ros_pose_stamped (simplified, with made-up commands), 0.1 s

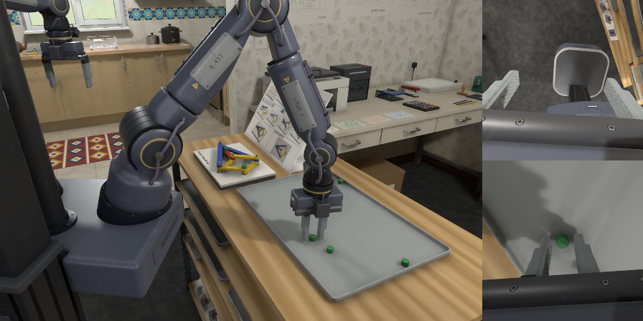R 132 -554 24, 0 1 -100, 29 -96 -1, 28. L 402 191 327, 0 0 -100, 0 -100 0, 110. Base. Camera -544 -484 536, 89 14 -42, 14 -99 -2
right_pose: {position: {x: 0.1315, y: -0.5544, z: 0.0237}, orientation: {x: -0.989, y: -0.149, z: 0.001, w: 0.004}}
right_gripper: {position: 0.0282}
left_pose: {position: {x: 0.4019, y: 0.1911, z: 0.3266}, orientation: {x: -1.000, y: 0.000, z: 0.001, w: 0.000}}
left_gripper: {position: 0.1100}
base: {forward: 0.0000, left: 0.0000, turn_left: 0.000}

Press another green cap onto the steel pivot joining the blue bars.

right_pose: {position: {x: 0.1308, y: -0.5541, z: 0.0202}, orientation: {x: -0.989, y: -0.149, z: 0.001, w: 0.003}}
left_pose: {position: {x: 0.4019, y: 0.1912, z: 0.3266}, orientation: {x: -1.000, y: 0.000, z: 0.000, w: 0.000}}
